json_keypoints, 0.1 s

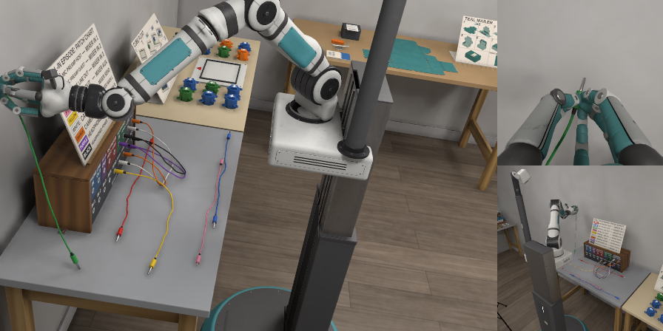R 783 425 574, 99 11 6, 12 -94 -31, 2, tips 0 -7 144, 10 -2 145, 3 5 143, -5 14 146, -12 -9 145. Camera 221 1493 1169, 0 -84 -55, -99 -8 13
{"arm": {"points": [664.4, 411.8, 566.6, 782.1, 435.4, 577.3, 784.8, 414.3, 570.3], "thumb": [0.0, -7.1, 143.9], "index": [9.5, -2.5, 144.6], "middle": [2.7, 5.4, 142.8], "ring": [-4.6, 13.8, 146.3], "little": [-11.9, -9.1, 144.5]}}

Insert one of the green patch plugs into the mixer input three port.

{"arm": {"points": [669.1, 400.4, 582.1, 787.6, 418.4, 594.8, 789.4, 398.2, 588.2], "thumb": [0.0, 4.4, 136.4], "index": [-9.9, 2.9, 131.1], "middle": [-6.3, -8.5, 131.6], "ring": [6.5, -8.3, 130.2], "little": [5.3, 2.9, 131.4]}}
